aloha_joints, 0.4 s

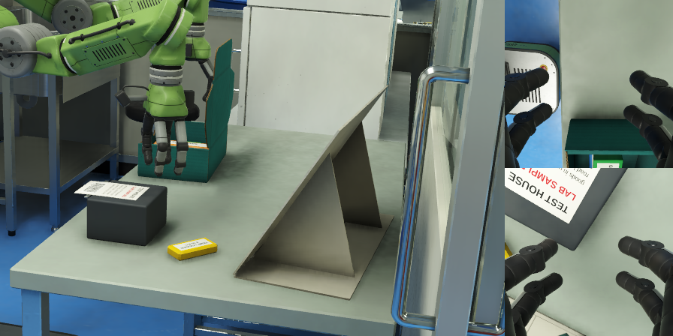R joints 7 -5 58 58 123 145 -9, 514 -253 916, -1 0 -100, -56 83 1, 53, tips 18 -34 146, 18 34 146, -18 34 147, -18 -34 146. L joints 28 -37 84 62 127 139 -77, 386 360 919, 0 0 -100, 100 6 0, 71, tips 18 43 146, 18 -43 147, -18 -43 147, -18 43 147. Torso joints 749. Base. Camera 954 -1628 1342, -19 94 -29, 98 21 6
[0.490, -0.652, 1.458, 1.081, 2.220, 2.418, -1.352, 0.56, 0.018, 0.043, 0.146, 0.018, -0.043, 0.147, -0.018, -0.043, 0.147, -0.018, 0.043, 0.147, 0.131, -0.093, 1.007, 1.021, 2.144, 2.523, -0.153, 0.42, 0.018, -0.034, 0.146, 0.018, 0.034, 0.146, -0.018, 0.034, 0.147, -0.018, -0.034, 0.146, 0.749, 0.000, 0.000, 0.000]

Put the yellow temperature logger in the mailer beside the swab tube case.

[0.489, -0.652, 1.456, 1.083, 2.221, 2.416, -1.351, 0.56, 0.018, 0.044, 0.146, 0.018, -0.044, 0.147, -0.018, -0.044, 0.147, -0.018, 0.043, 0.147, 0.296, 0.167, 0.881, 0.820, 2.245, 2.382, -0.363, 0.42, 0.018, -0.034, 0.146, 0.018, 0.034, 0.146, -0.018, 0.034, 0.147, -0.018, -0.034, 0.146, 0.749, 0.000, 0.000, 0.000]
